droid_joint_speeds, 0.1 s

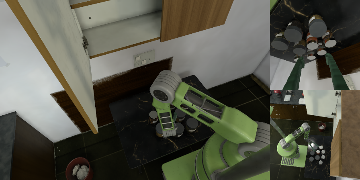R joints -39 69 125 58 -51 16, 536 111 888, 61 -35 -71, 48 87 -1, 94. Torso joints 200. Camera 6 490 2066, 58 -15 -80, -34 -94 -6

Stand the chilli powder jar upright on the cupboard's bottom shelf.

[0.13, 0.33, -0.30, -0.13, -0.04, 0.01, 0.33, 0.000]
